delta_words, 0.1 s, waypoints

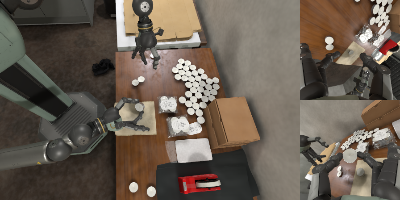R -25 616 235, 83 19 52, 35 54 -76, 34, tips 0 -27 144, 23 94 136, 0 25 146, -23 94 136. L 23 605 448, 15 88 -45, 61 -44 -66, 50, tips 0 35 145, 23 -99 132, 0 -33 147, -23 -102 129. Camera 1519, 4 92 40, 100 -4 0

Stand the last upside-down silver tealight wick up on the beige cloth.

R right 2 down 26 near 14 tipnear 15 tipleft 10 close 14t500502499i500500500m500497500r500500500 L right 6 down 27 away 57 tipaway 17 ccw 6 tipright 4 close 1t500500500i500497497m500500500r500500500
